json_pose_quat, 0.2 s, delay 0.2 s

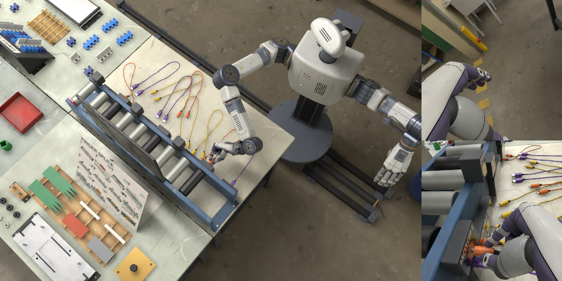R 666 -234 123, 65 -21 -73, -31 -95 0, 1, tips 14 34 124, 16 55 126, 7 45 63, -10 43 56, -22 42 51. L 449 399 418, 0 0 -100, -100 0 0, 96, tips 15 12 123, 21 -106 124, 4 -106 125, -13 -107 122, -28 -104 102. Base. Camera 1171 133 1880, -31 -22 -93, -52 85 -3
{"right": {"position": [0.666, -0.234, 0.123], "rotation": [0.057, 0.919, -0.145, 0.361], "gripper": 0.001, "thumb": [0.014, 0.034, 0.124], "index": [0.016, 0.055, 0.126], "middle": [0.007, 0.045, 0.063], "ring": [-0.010, 0.043, 0.056], "little": [-0.022, 0.042, 0.051]}, "left": {"position": [0.449, 0.399, 0.418], "rotation": [0.000, -0.708, 0.707, 0.000], "gripper": 0.096, "thumb": [0.015, 0.012, 0.123], "index": [0.021, -0.106, 0.124], "middle": [0.004, -0.106, 0.125], "ring": [-0.013, -0.107, 0.122], "little": [-0.028, -0.104, 0.102]}, "base": [0.000, 0.000, 0.000]}

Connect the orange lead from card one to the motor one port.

{"right": {"position": [0.672, -0.234, 0.122], "rotation": [0.056, 0.919, -0.145, 0.363], "gripper": 0.000, "thumb": [0.022, 0.067, 0.109], "index": [0.023, 0.020, 0.108], "middle": [0.007, 0.045, 0.062], "ring": [-0.011, 0.042, 0.056], "little": [-0.021, 0.042, 0.051]}, "left": {"position": [0.451, 0.399, 0.417]}, "base": [0.000, 0.000, 0.001]}
